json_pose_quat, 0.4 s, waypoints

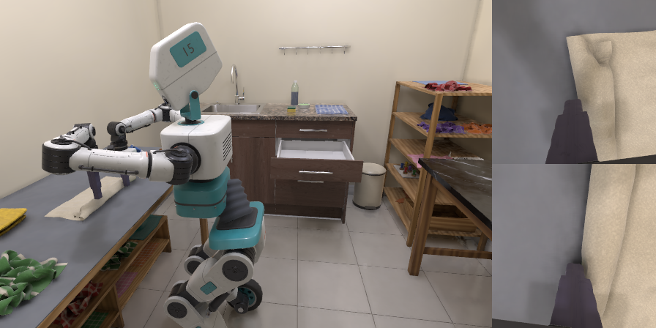R 444 -108 799, 0 0 -100, 100 -3 0, 0. L 444 102 840, 0 0 -100, 100 -4 0, 0. Base. Camera -286 1062 1351, 13 -93 -35, -99 -13 -2
{"right": {"position": [0.444, -0.108, 0.799], "rotation": [0.001, -0.719, -0.695, 0.000], "gripper": 0.000}, "left": {"position": [0.444, 0.102, 0.840], "rotation": [0.002, 0.720, 0.694, 0.001], "gripper": 0.000}, "base": [0.000, 0.000, 0.000]}

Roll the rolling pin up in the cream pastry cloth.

{"left": {"position": [0.438, 0.102, 0.819], "rotation": [0.001, 0.720, 0.694, 0.000]}, "base": [0.000, 0.000, 0.001]}
